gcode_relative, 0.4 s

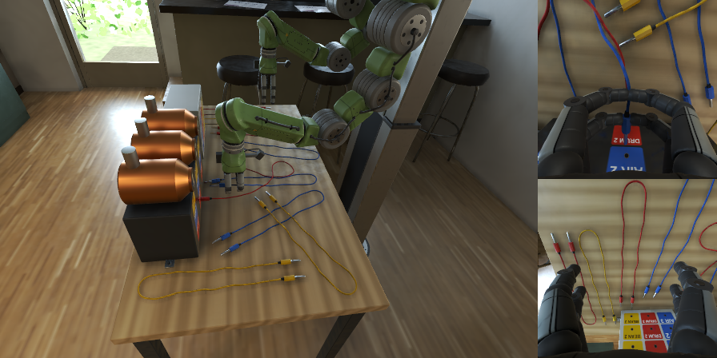R 352 -162 188, 0 0 -100, 0 100 0, 126, tips 18 -74 147, 18 74 147, -18 74 147, -18 -74 147. L 506 282 75, 3 0 -100, -4 100 0, 0, tips 18 6 129, 18 -4 130, -18 -12 129, -18 11 129. Base. Camera 515 921 672, -14 -74 -66, -99 13 6

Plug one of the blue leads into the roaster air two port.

T1 G91 G1 X0.4 Y0.1 Z-0.1
T2 G91 G1 X15.7 Y3.3 Z-1.4 A0.0 B0.1 C-0.5 S0.0
